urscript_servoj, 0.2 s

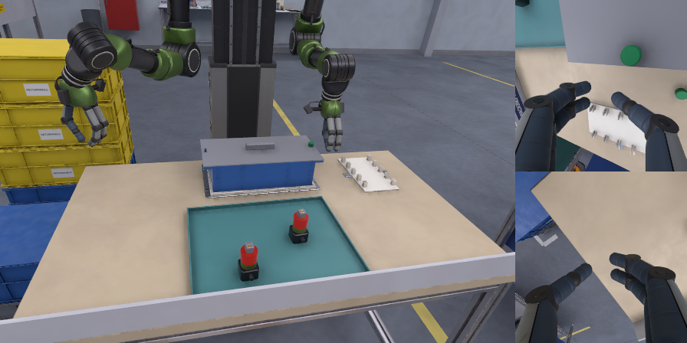R joints 31 -5 116 -41 -103 -107, 340 -460 190, 0 0 -100, 45 90 0, 22, tips 0 -20 145, 12 19 147, -12 19 147. L joints -2 -29 124 -3 -109 -4, 304 218 118, 42 -1 -91, -90 10 -42, 26, tips 0 22 145, 12 -21 147, -12 -21 147. Torso joints 844. Base. Camera 1145 -202 561, -83 19 -52, 19 98 5
servoj([0.5445, -0.0854, 2.0164, -0.7143, -1.7928, -1.8669]) # right
rq_move(210) # right
set_thumb([0.000, -0.020, 0.145]) # right
set_index([0.012, 0.019, 0.147]) # right
set_middle([-0.012, 0.019, 0.147]) # right
servoj([-0.0341, -0.5143, 2.1642, -0.0515, -1.9084, -0.0719]) # left
rq_move(203) # left
set_thumb([0.000, 0.022, 0.145]) # left
set_index([0.012, -0.021, 0.147]) # left
set_middle([-0.012, -0.021, 0.147]) # left
set_torso([0.844])
set_base([0.000, 0.000, 0.0000])

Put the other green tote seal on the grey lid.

set_index([0.012, 0.018, 0.147]) # right
servoj([-0.1389, -0.5519, 2.1659, -0.2604, -1.9123, -0.3247]) # left
set_base([0.000, 0.000, 0.0003])
